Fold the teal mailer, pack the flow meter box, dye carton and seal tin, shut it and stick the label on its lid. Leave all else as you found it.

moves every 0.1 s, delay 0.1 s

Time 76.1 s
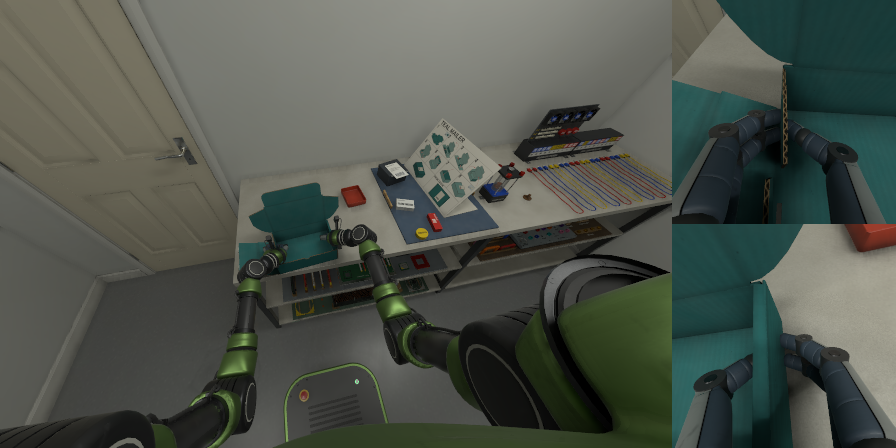C551 R494701397475573563596509527005t500482643i512502646m488505642e545652284 L435701382478561576596500527000t500506643i512491645m488492646e441655250 E488552

R498500499499499510500
R498501499500499508500i500478487
hold
hold
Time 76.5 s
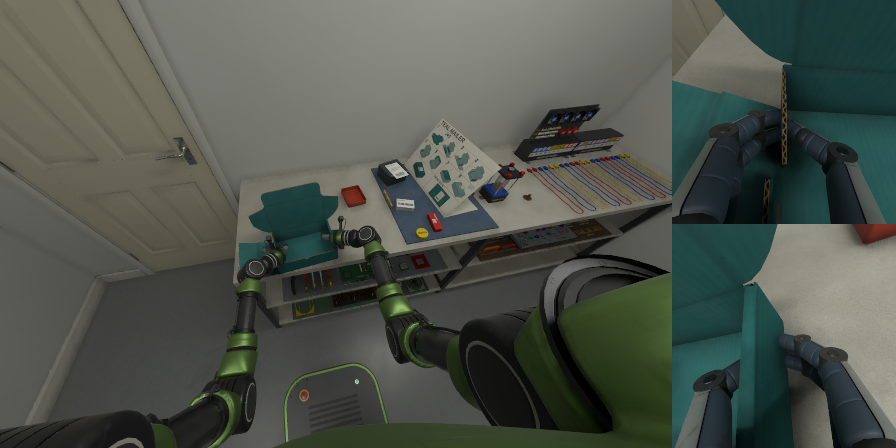C551 R494701398466571562594520527005t500481643i512501645m488505641e546652284 L435701382479561577596500527000t500506643i512491645m488492646e441655250 E488552

R497500498499500501500
hold
hold
hold
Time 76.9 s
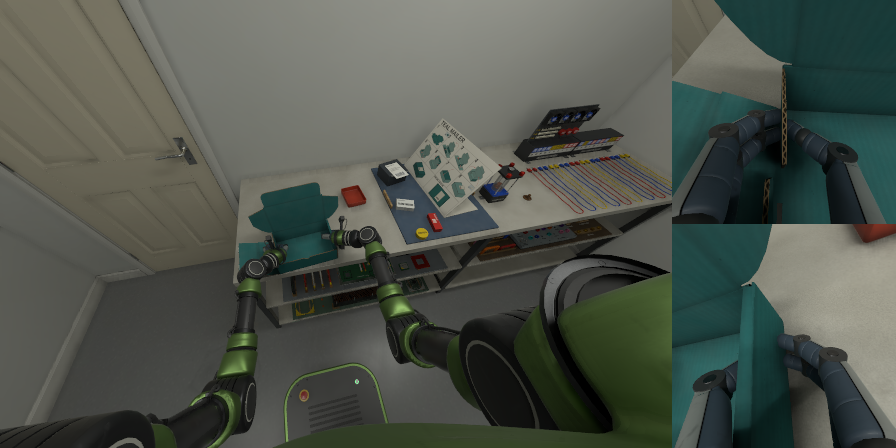C551 R494701397466570562594522527005t500481643i512500645m488505641e546652284 L435701382479561577596500527000t500506643i512491645m488492646e442655250 E488552

R497501498505499495500t500506498i500484491m500500501
R496500498510499488500t500503500i500486493m500502501
R495500497515500481500t500501500i500487493m500503501
R495500497517500478500t500500501i500488493m500503501
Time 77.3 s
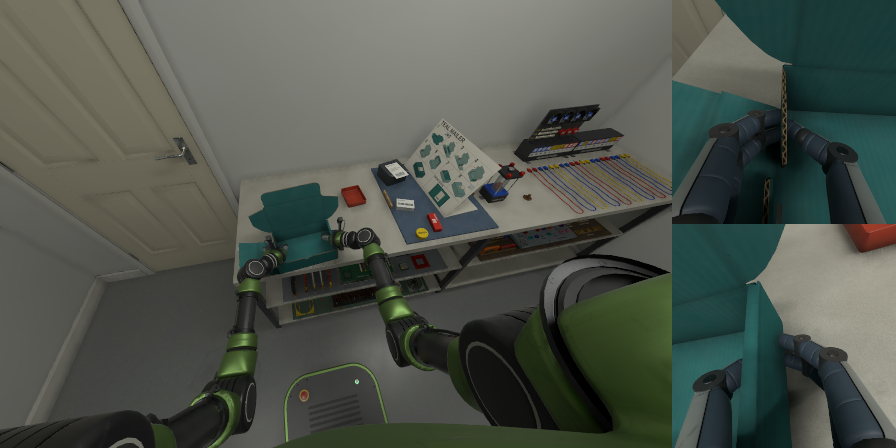C551 R494701397471568567595512528006t500480644i512501646m488506642e546653282 L435701382479561577596500527000t500506643i512491645m488492646e441655250 E488552

R496503498514500481500t500499501i500488494m500504502
R496506499509500488500t500503500i500484493m500500501
R496510500505501494500t500506499i500487494
R495512500t500507498
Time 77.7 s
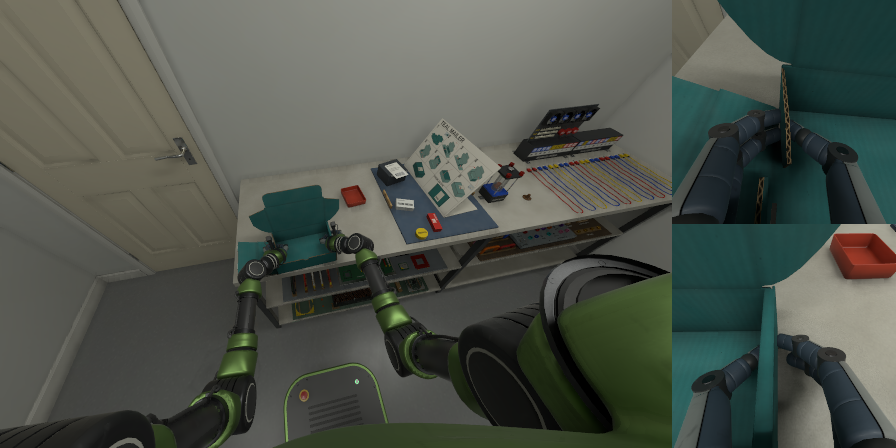C551 R494701397483563576595490530011t500476645i512499645m488509644e545654278 L435702382478559577596500527000t500506643i512491645m488492646e441655250 E488552

R495515500t500509497i500493497
R495516500
R496516500m500501500
hold
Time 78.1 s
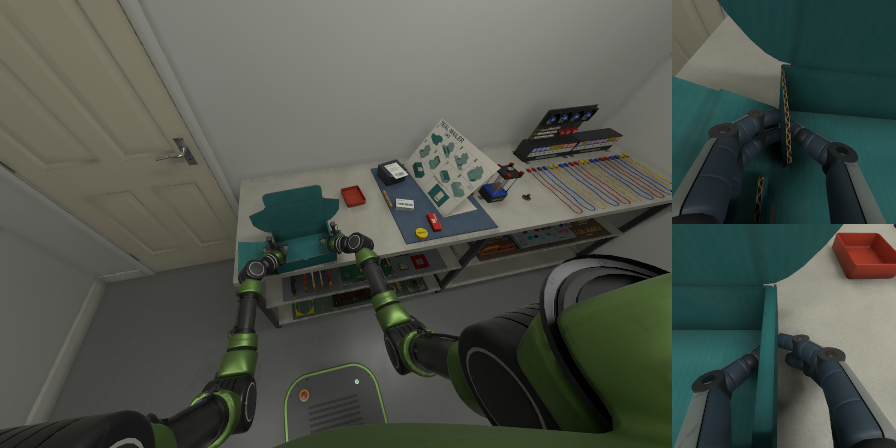C551 R494702398482563575594490531010t500477645i512500646m488508644e545654280 L435702383478559578596501527000t500506643i512491645m488492646e441655251 E488552

R496515500
R496513500
R496511500
R496509500
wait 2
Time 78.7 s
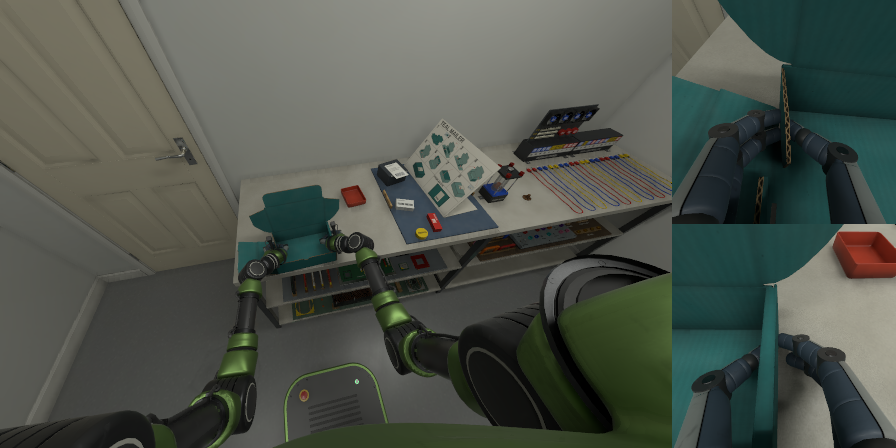C551 R494702398482564575595490531010t500477645i512500646m488509644e545654280 L435702383478559577596501527000t500506643i512491645m488492646e441655251 E488552

hold
R496509500504503498500 L501511497t500490495i500509497m500508496
L501510497t500499500i500501500m500501500
L501509497t500501500i500499500m500499500
L501507496t500503500i500498500m500497500
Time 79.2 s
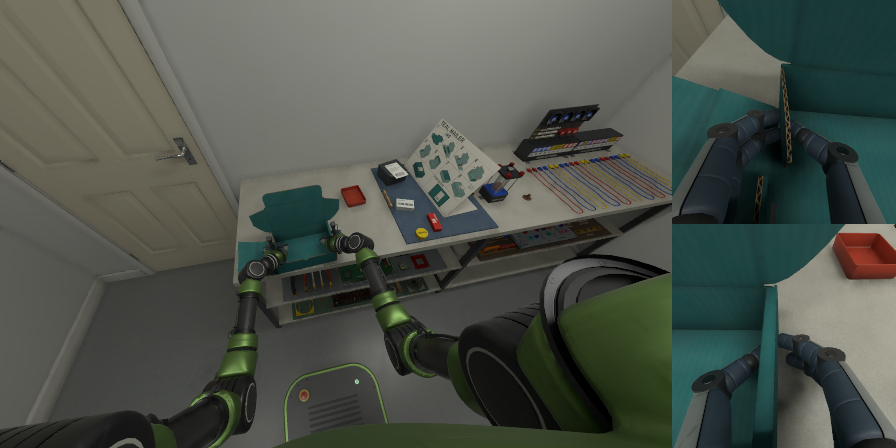C551 R494702397482563575594490531010t500477645i512500646m488509644e545654279 L435702382478560577596501527000t500507644i512489646m488491646e441655250 E488552

L501499494t500503500i500497500m500496500
L501489491t500509500i500492500m500490500
L502474486t500519501i500482500m500481500
L503462481t500521502i500481501m500480501
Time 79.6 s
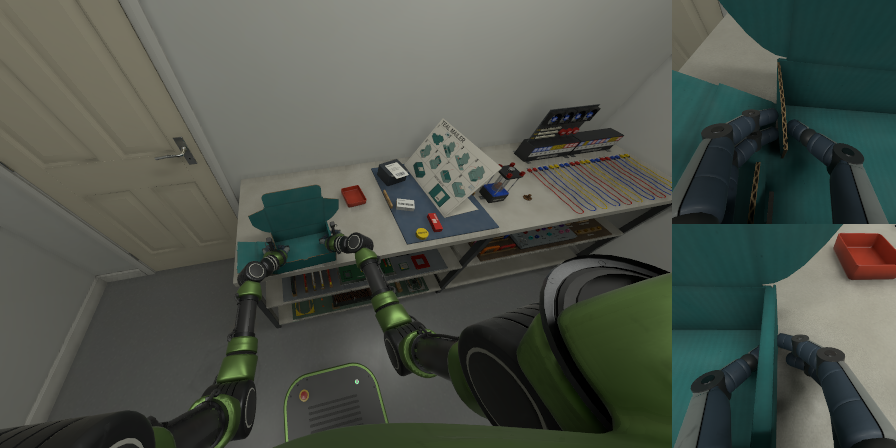C551 R494701397482563575594490531010t500477645i512500646m488509644e545654279 L436701380479560577597500526008t500511644i512485646m488487646e442655248 E488552

L502462471t500515501i500488501m500486501
L500468462
L494479454499500500500t500503500
L488488449497499499500
